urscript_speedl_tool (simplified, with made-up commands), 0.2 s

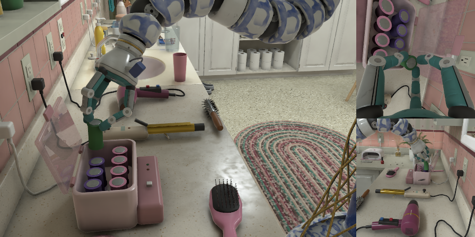R -170 295 605, -44 75 -49, -90 -42 16, 23, tips 0 -24 146, 9 5 141, -21 12 146. Camera 458, 0 44 90, 100 0 0

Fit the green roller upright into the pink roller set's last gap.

speedl(in_tool([-0.047, -0.033, 0.067, 0.00, 0.00, 0.00]), a=5)
rq_move(240)
set_thumb([0.000, 0.000, 0.000])
set_index([0.000, 0.000, 0.000])
set_middle([0.000, 0.000, 0.000])
